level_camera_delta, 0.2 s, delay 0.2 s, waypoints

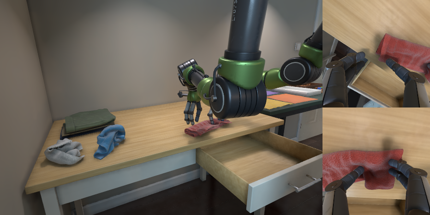R 290 338 938, 3 100 3, 81 -4 59, 56, tips 0 -37 145, 12 36 147, -12 36 147. L 138 281 792, -6 99 -10, 59 12 80, 47, tips 0 31 145, 12 -33 146, -12 -33 146. Base. Camera 1184, -1 26 97, 100 5 0

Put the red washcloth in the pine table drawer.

R500503500500501501501t500499501i500500500m500501500 L519518534505522495508t500506501i500498500m500498500 B499499500
